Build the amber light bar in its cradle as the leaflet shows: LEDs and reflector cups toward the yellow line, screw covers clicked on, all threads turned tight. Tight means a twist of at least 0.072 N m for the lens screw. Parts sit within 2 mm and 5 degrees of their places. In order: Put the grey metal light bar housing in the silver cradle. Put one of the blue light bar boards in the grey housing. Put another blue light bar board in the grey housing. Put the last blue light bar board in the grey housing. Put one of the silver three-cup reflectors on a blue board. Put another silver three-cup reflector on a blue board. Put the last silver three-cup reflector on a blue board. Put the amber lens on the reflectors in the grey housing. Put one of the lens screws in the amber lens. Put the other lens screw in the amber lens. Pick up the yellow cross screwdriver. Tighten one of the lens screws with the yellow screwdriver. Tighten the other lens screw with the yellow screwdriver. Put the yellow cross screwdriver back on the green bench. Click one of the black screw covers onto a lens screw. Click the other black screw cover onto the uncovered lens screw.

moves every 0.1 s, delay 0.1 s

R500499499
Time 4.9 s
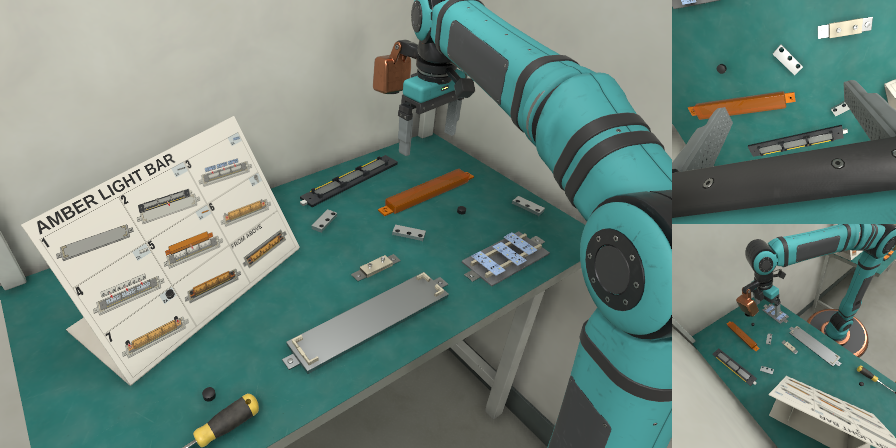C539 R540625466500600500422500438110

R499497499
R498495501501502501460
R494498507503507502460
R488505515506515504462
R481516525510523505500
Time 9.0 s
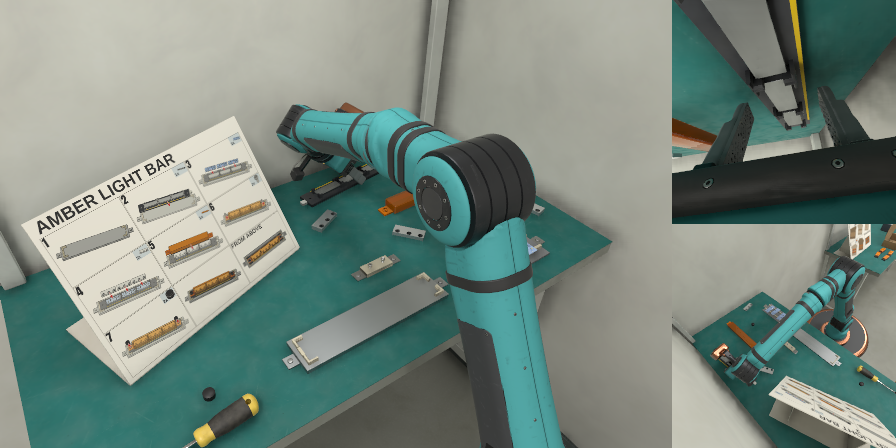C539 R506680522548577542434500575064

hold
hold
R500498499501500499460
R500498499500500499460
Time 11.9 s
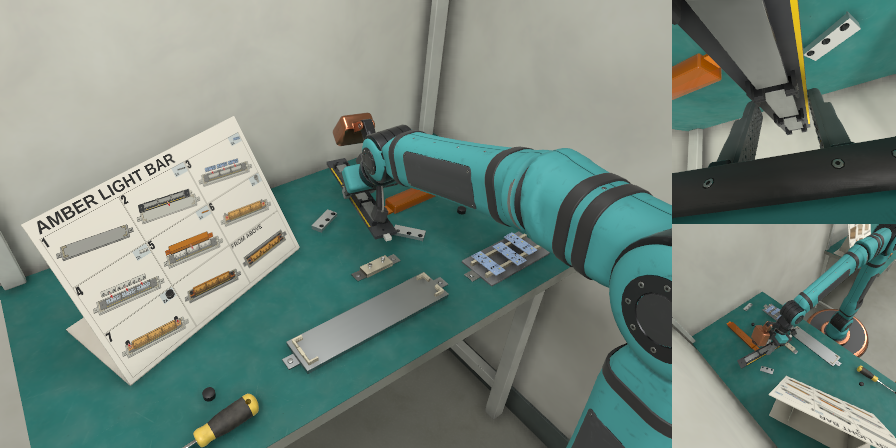C539 R508660476476576560408501461045

R501499459500472501500
R501500456500470501500
R502501452500467500500
R502502447500463500500
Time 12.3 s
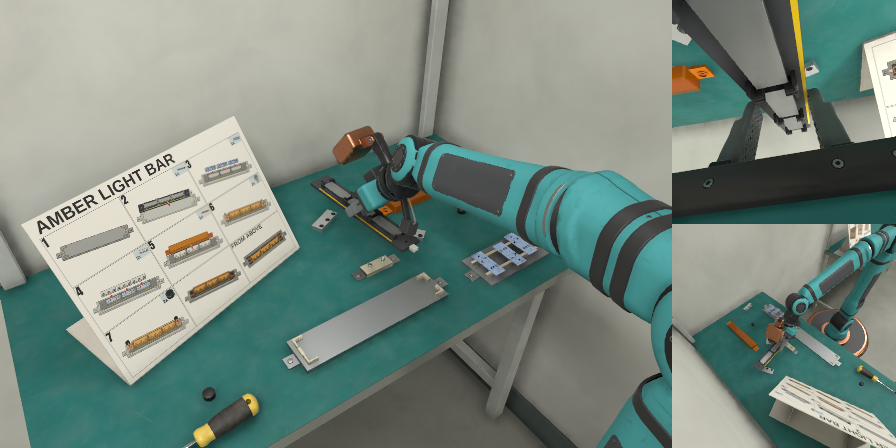C539 R509661462457576548426501433045

R502503441499460500500
R502505439499457501500
R502507437499457501500
R503509438499456501500
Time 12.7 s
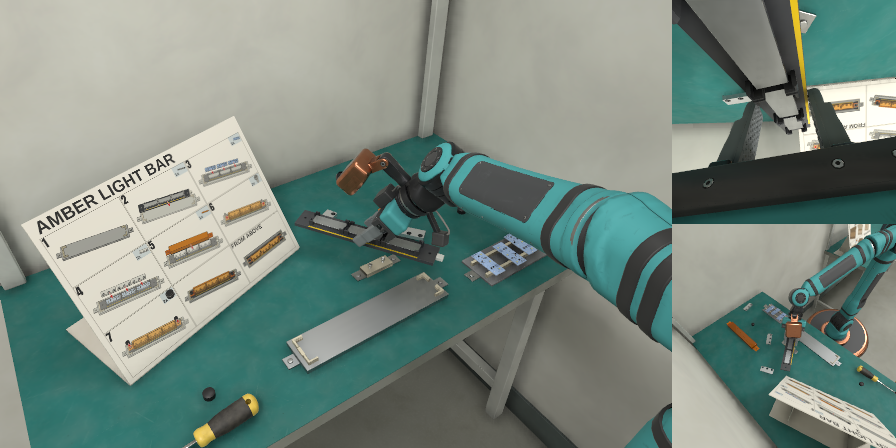C539 R510662442440576523465501406045

R504511438499457500500
R504512440499456500500
R504515442499457500500
R504517450498461500500
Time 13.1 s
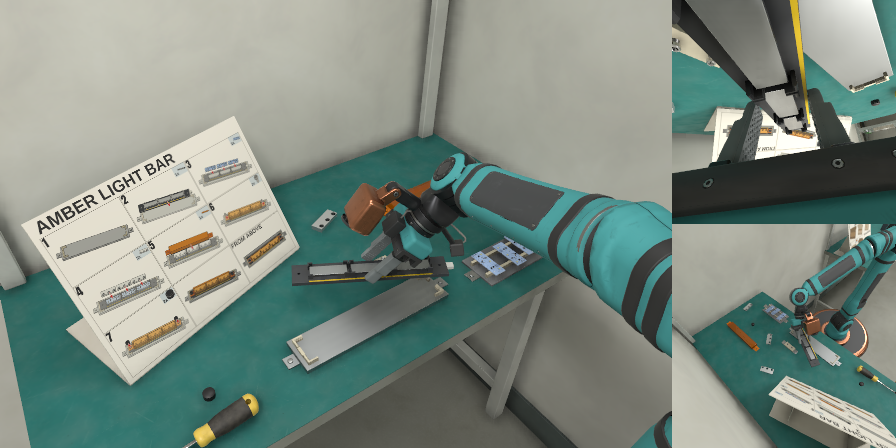C539 R511667421436576491516502401045

R503518460498466500500
R503516474498475500500
R502513485499483500500
R501507493499491500500
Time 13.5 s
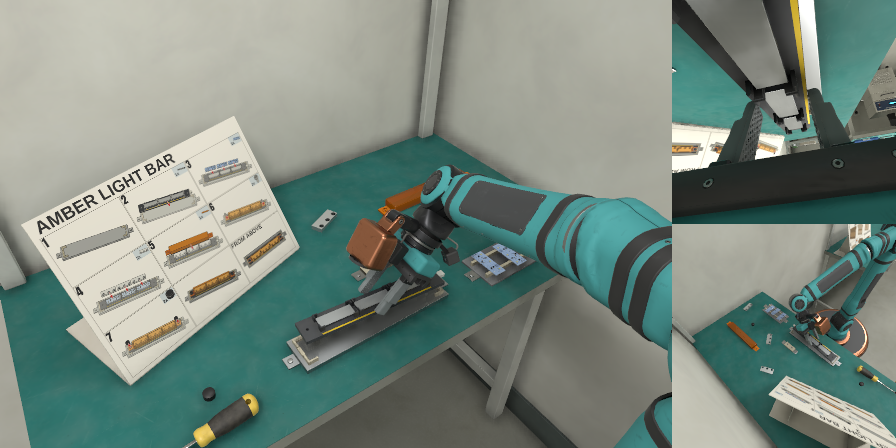C539 R512673409444576467551500414045

hold
hold
hold
R500500499
R499502499
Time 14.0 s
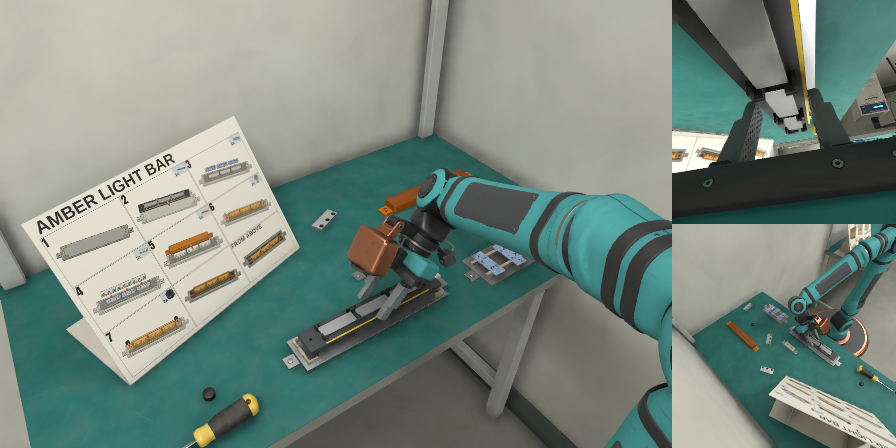C539 R513674408446576463556500417045

R499504499
R499506499
R500506499
R500507499
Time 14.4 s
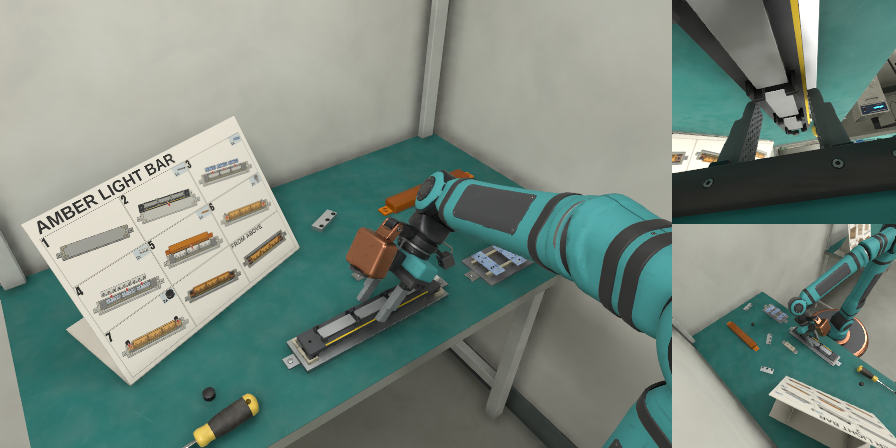C539 R512676407446576463556500417045

R500505499
R500503499
hold
R501499499501500500500
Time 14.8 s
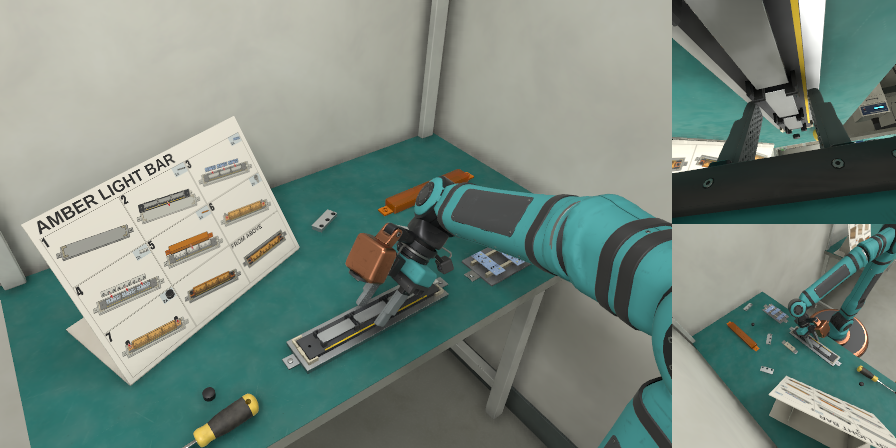C539 R512678407446576463556500417046

hold
hold
R500500499500500500512
hold
